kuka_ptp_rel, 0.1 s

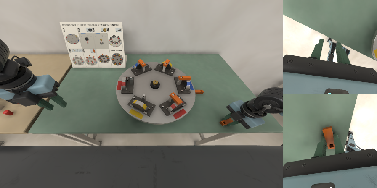R joints 93 89 -88 121 -101 73 -72, 351 -447 834, 0 0 -100, -96 -28 0, 21. L joints 125 74 -86 135 101 -97 -104, 352 312 1008, 1 0 -100, 26 -97 0, 36. Torso joints 417. Base. Head 0 54. Camera 182 0 1314, 59 0 -81, 0 -100 0

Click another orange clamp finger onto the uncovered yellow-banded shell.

R: PTP_REL {A1 0.13, A2 0.10, A3 0.20, A4 0.12, A5 0.19, A6 0.29, A7 -0.03}
R: GRIP(0.0)
